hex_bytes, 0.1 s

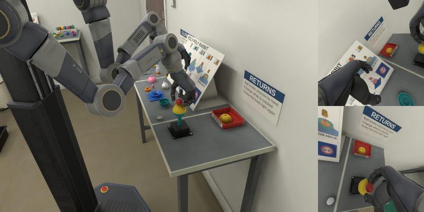R 54 455 771, -30 95 7, 92 31 -23, 34, tips 15 22 124, 24 71 126, 6 71 125, -10 40 64, -22 40 55. L 59 404 1009, 0 100 0, -99 0 16, 74, tips 15 -2 124, 24 -91 125, 7 -91 125, -10 -40 66, -21 -39 59. Base. Camera 613, -3 53 85, 100 7 0

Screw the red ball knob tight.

800800800800726569A618008008008008008008008008008008008008008008008008008008008008003A6800800800800800800800800800800800800800800800800800800
